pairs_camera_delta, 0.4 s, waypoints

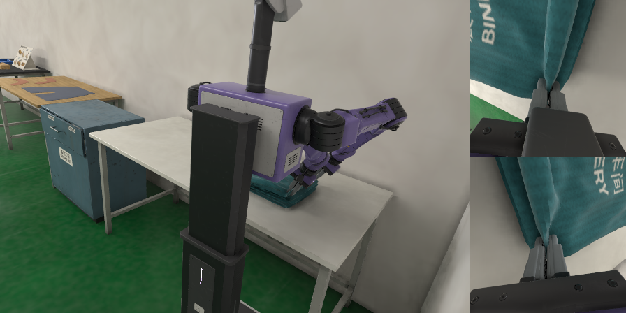R 393 97 1468, -46 63 62, -61 -73 30, 7. L 247 150 1303, -37 73 57, 67 64 -38, 8. Base. Camera 696, 9 -92 -38

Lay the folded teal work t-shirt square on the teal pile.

R: position x=+1 y=+3 z=+0 rotation rx=-0.4 ry=+0.0 rz=-0.3 grip=+3 | L: position x=+1 y=+2 z=+0 rotation rx=-0.3 ry=+0.0 rz=-0.2 grip=+40 | base forward=+0 left=+0 turn_left=+0.0
